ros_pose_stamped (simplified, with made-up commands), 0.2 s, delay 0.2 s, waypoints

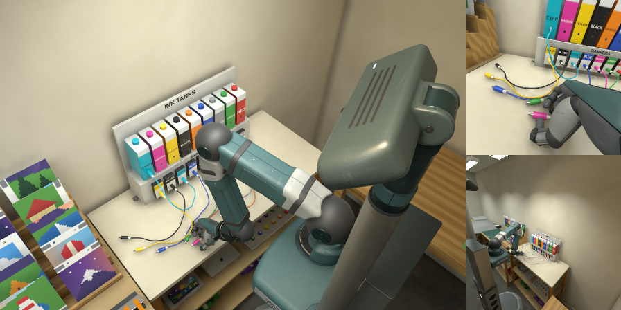R 443 117 3, 21 48 -85, 93 -37 2, 15, tips 17 26 107, 17 67 108, 7 44 75. Base. Camera -110 531 1197, 46 -50 -74, -73 -68 1
pose: {position: {x: 0.4433, y: 0.1170, z: 0.0026}, orientation: {x: -0.797, y: -0.541, z: -0.228, w: 0.144}}
gripper: {position: 0.0145}
thumb: {thumb_x: 0.0175, thumb_y: 0.0263, thumb_z: 0.1065}
index: {index_x: 0.0175, index_y: 0.0674, index_z: 0.1076}
middle: {middle_x: 0.0065, middle_y: 0.0443, middle_z: 0.0754}
base: {forward: 0.0000, left: 0.0000, turn_left: 0.000}

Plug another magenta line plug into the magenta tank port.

pose: {position: {x: 0.4433, y: 0.1466, z: 0.0067}, orientation: {x: -0.802, y: -0.532, z: -0.228, w: 0.149}}
gripper: {position: 0.0151}
thumb: {thumb_x: 0.0173, thumb_y: 0.0259, thumb_z: 0.1064}
index: {index_x: 0.0176, index_y: 0.0681, index_z: 0.1080}
middle: {middle_x: 0.0066, middle_y: 0.0443, middle_z: 0.0755}
base: {forward: 0.0005, left: 0.0000, turn_left: 0.000}
